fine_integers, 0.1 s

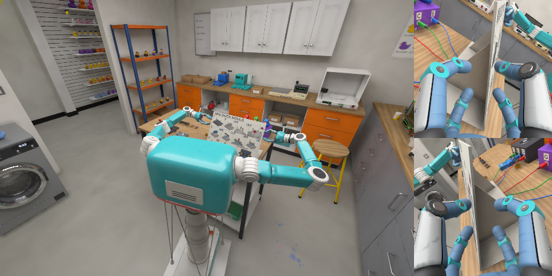R 483 -350 199, 38 90 -21, 19 -30 -93, 44, tips 0 -29 123, 29 0 123, 0 29 123, -29 0 123. L 595 102 195, -11 -97 -21, -30 -17 94, 44, tips 0 29 123, 29 0 123, 0 -29 123, -29 0 123. Base. Camera -622 -285 806, 81 27 -52, 31 -95 -1
48286,-34976,19868,-18096,941,-5022,4432,0,-2918,12327,2857,0,12313,0,2854,12340,-2903,0,12338,59501,10180,19488,17456,-3536,1208,4422,0,2891,12334,2897,0,12266,0,-2871,12327,-2879,0,12299,0,0,0

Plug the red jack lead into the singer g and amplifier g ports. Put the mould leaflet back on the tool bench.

47351,-37503,20914,-18112,1425,-5382,4431,0,-2932,12344,2926,0,12241,0,2837,12342,-2891,0,12343,59864,12871,20624,17539,-3148,1513,4408,0,2939,12339,2974,0,12312,0,-2859,12333,-2867,0,12305,1,-1,5
